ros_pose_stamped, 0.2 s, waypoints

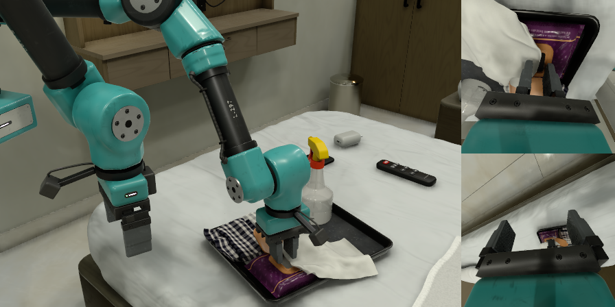R 573 0 734, 0 0 -100, -80 60 0, 94. L 741 261 562, 2 4 -100, -65 -76 -4, 22. Camera 999 -498 1170, -40 81 -44, 90 43 -2
right_pose: {position: {x: 0.5733, y: 0.0002, z: 0.7345}, orientation: {x: 0.448, y: -0.894, z: 0.000, w: 0.000}}
right_gripper: {position: 0.0940}
left_pose: {position: {x: 0.7406, y: 0.2608, z: 0.5618}, orientation: {x: -0.938, y: 0.346, z: -0.002, w: 0.020}}
left_gripper: {position: 0.0216}

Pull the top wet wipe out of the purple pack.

left_pose: {position: {x: 0.7417, y: 0.2612, z: 0.5748}, orientation: {x: -0.936, y: 0.351, z: -0.001, w: 0.014}}
